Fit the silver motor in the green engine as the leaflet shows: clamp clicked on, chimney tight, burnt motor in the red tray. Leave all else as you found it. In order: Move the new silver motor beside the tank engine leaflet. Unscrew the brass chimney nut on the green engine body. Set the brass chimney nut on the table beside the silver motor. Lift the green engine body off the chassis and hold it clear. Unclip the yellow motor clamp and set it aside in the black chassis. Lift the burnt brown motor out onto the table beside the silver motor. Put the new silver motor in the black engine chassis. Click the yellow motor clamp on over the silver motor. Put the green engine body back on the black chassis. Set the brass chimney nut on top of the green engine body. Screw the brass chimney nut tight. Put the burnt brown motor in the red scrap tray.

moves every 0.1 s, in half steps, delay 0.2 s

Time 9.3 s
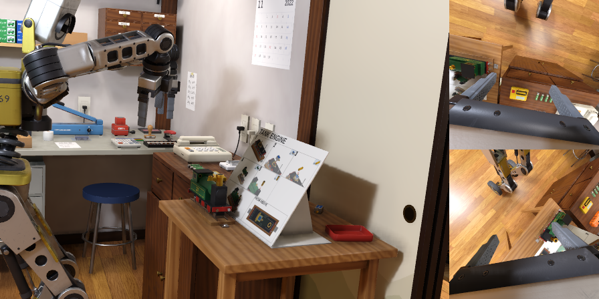C511 R453552631488592537526467591110e403523572 L453566743500600500463500593110e399521789

R498522534508508517500e537550505
R505520539503510517500e543544512
R508516545497516516500e548536519
R514514548493520516500e552528525 Le498498499
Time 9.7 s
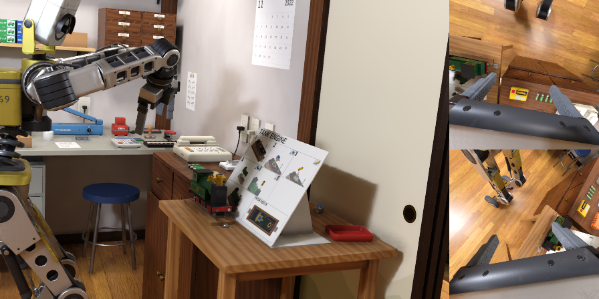C511 R453557638479587544536465586110e410534574 L453565743500600500463500593110e399521789

R516508549491520516500e554520526
R516502553487522514500e555508533 Le501498498
R514502552483520510500e554498535
R514496548481520505500e547488536 Le501498498
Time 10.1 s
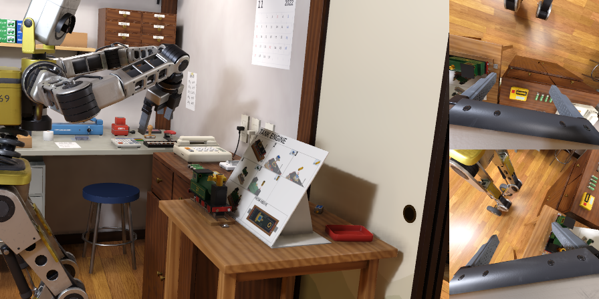C511 R456559649475588541553477582110e422538580 L453566743500600500463500593110e399520789

R513494545481520505500e543482536
R513490541479520502500e541476536 Le500506500
R511490535478520499500e533466534
R510488531478520495500e530466535
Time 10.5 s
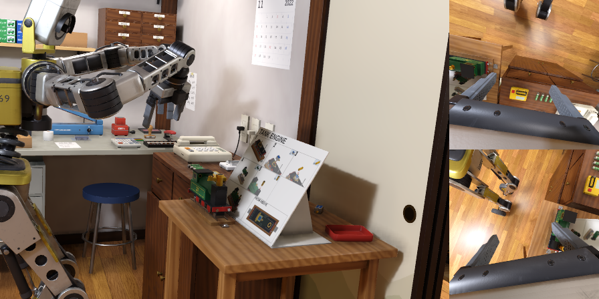C511 R459558659477592530566492575110e433534588 L453566743500600500463500593110e399520789

R510486526479520493500e525464533
R510486522480520491500e519462530
R512484518480520491500e516460529
R511484514483520490500e511462525
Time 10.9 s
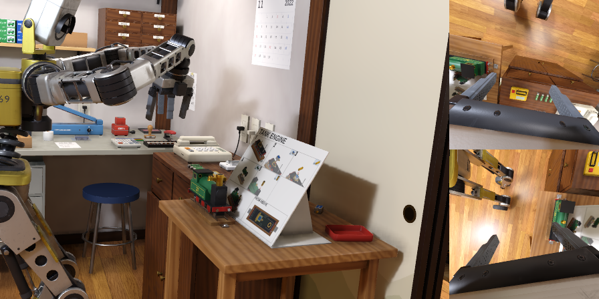C511 R462555665485597517576500565110e438526595 L453566743500600500463500593110e399521789

R509486510485518489500e506466520
R508488508487516490500e505468519
R508488506489514491500e503474517
R507488503491512491500e501476513
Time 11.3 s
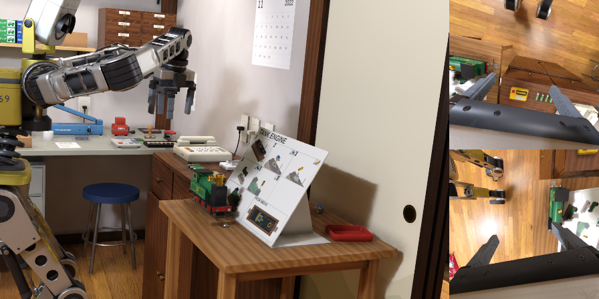C511 R464552667494600507585502553110e440519600 L453566743500600500463500593110e399520789

R505490502492510494500e500480511
R504494502493506495500e499482508
R502496501497504497500
hold
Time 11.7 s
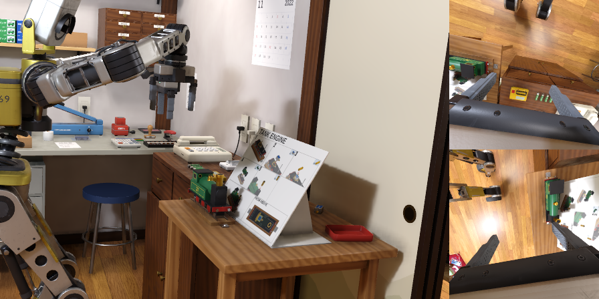C511 R465550668499600500589500546110e440514603 L453566743500600500463500593110e399520789

R503500499500500500500
hold
R500500500
hold
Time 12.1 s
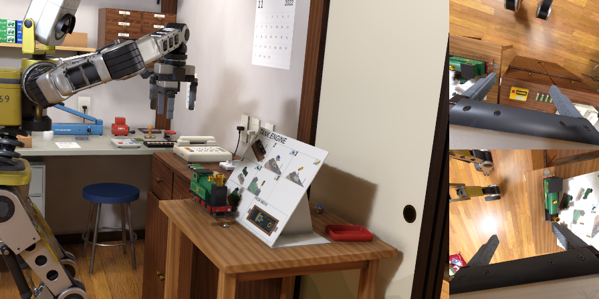C511 R466550668500600500589500545110e440514603 L453566743500600500463500593110e399520789

R512498503501506498500
R532496507502512495500
R558494512507526490500
R581492519510540483500
R591490521513550480500
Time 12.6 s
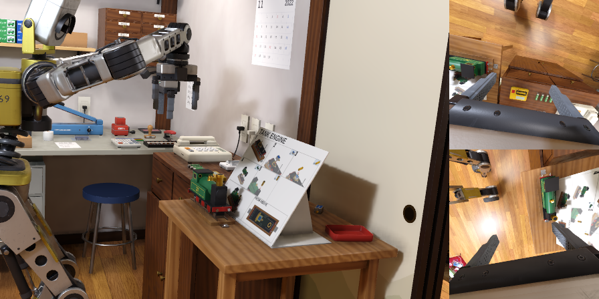C511 R470549669503600501592497539110e441513605 L453566743500600500463500593110e399520789

R593488522519556478500
R591488521523558477500
R590488520525558478500
R588488519529556480500e506496516
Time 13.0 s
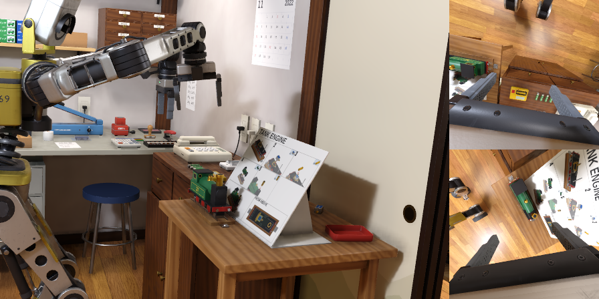C511 R490547673520598509598480500110e444513609 L453566743500600500463500593110e399520789

R585488520530556481500
R583486519534554482500
R583488519536552483500
R588486519540550485500
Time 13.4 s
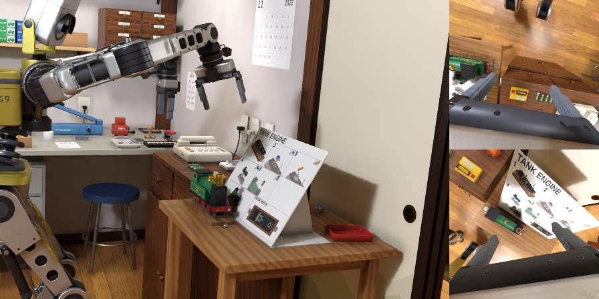C511 R509544677539591516585472455110e446513613 L453566743500600500463500593110e399521789

R591486521541550485500
R593484522542546488500
R595484522542540490500
R580486518533532490500
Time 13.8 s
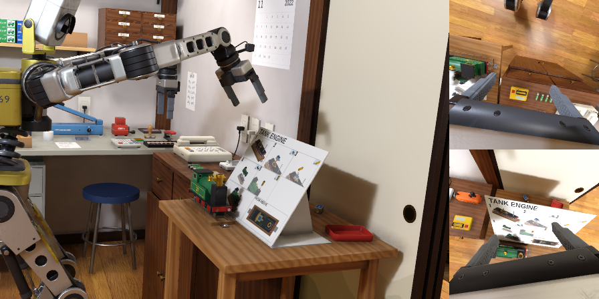C511 R528541681555580524558483420110e449515620 L453566743500600500463500593110e399520789

R557492514520520494500
R532494507512510497500
R514496504
hold
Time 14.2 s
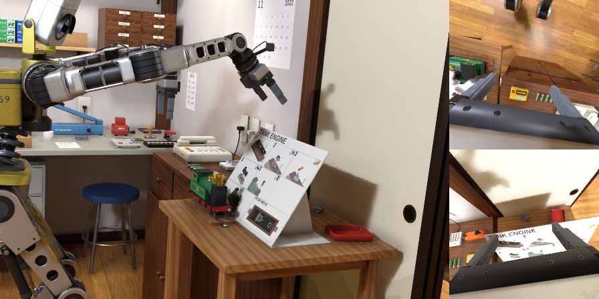C511 R544539685564572527540499408110e452517629 L453566743500600500463500593110e399520789

R499500502501500498500
hold
hold
hold
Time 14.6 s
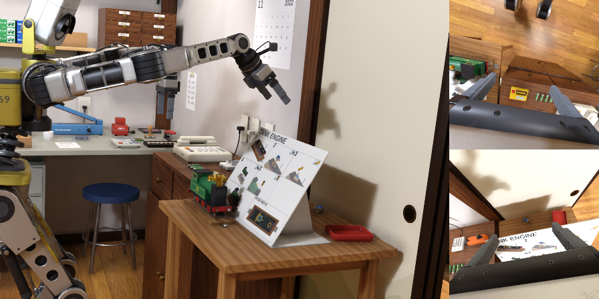C511 R544539685565571528539500408110e452517629 L453566743500600500463500593110e399521789

R500492500e498486499 L500492500e500494500
R500478500e498472499 L500478500e500480500
R500462500e500464500 L500466500e500466500
R500462500e500462500 L500462500e500460500
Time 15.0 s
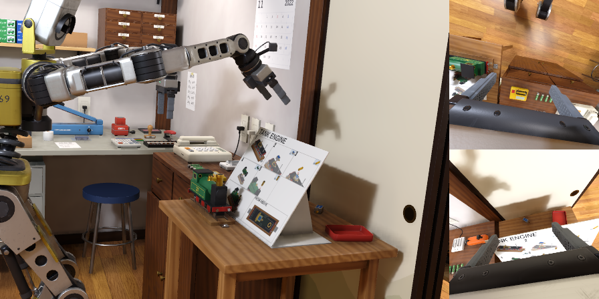C511 R545538685565571528539500408110e452514629 L453564743500600500463500593110e399518789

R500470500e500468500 L500468500e500468500
R500484500e500482500 L500484500e500482500
hold
hold
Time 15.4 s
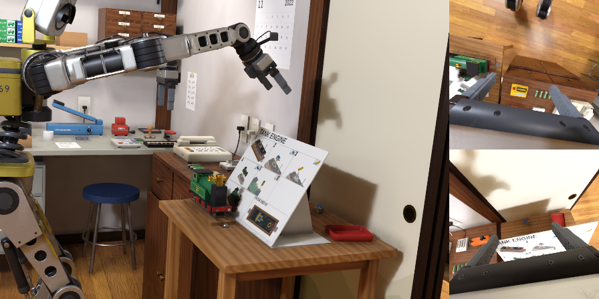C511 R544530685565571528539500408110e452508629 L453557743500600500463500593110e399512789

R500500500
hold
hold
R485506500499500502500
R464512497497500507500
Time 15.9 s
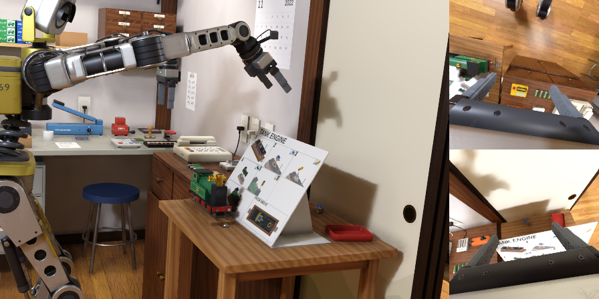C511 R545530685565571528539500408110e452508629 L453557743500600500463500593110e399512789

R437520494494500513500
R412528496492500518500
R398534494489500526500
R391538494486500531500
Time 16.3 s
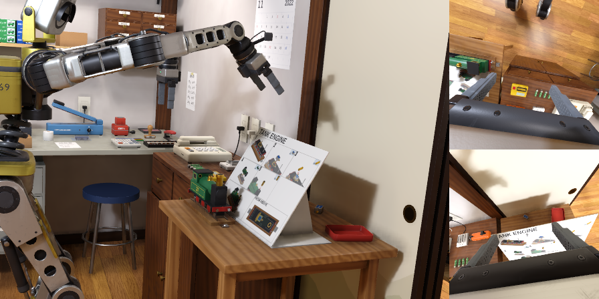C511 R534534684560576526539500408110e449507621 L453557743500600500463500593110e399512789

R387538494485500533500
R385540493485500535500
R386538491484500537500e492492488
R385536493486500537500e493492490
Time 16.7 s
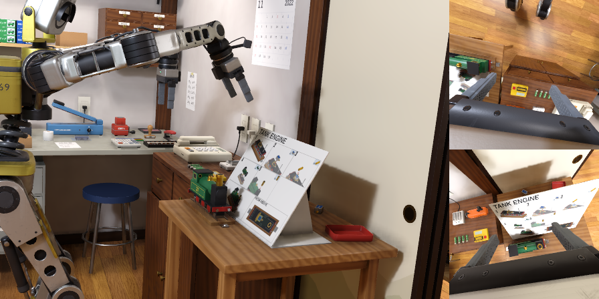C511 R510542683542589517539499408110e447506615 L453557743500600500463500593110e399512789

R385536493486500536500e495496491
R385536493485500533500
R390532493487500529500
R396530493489500526500
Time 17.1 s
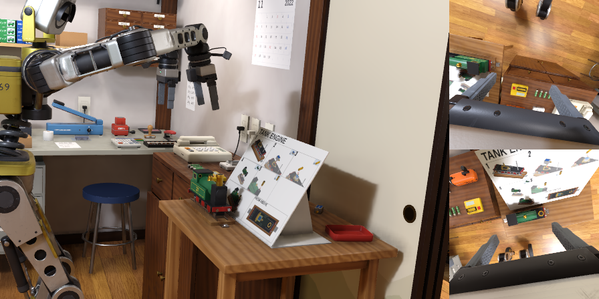C511 R485550682518598507539500408110e446505612 L453557743500600500463500593110e399512789

R419524495491500520500
R444516497494500513500
R470508500
hold
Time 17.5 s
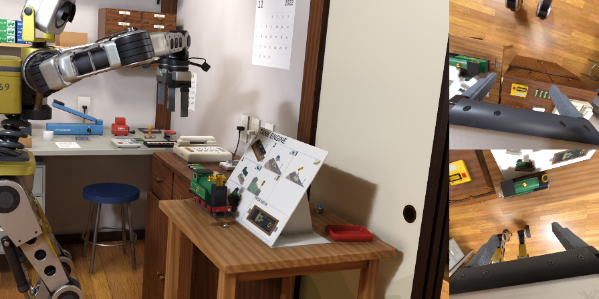C511 R466555680502600500539499408110e445507611 L453557743500600500463500593110e399512789

R497500501501500503500
hold
hold
B500500496
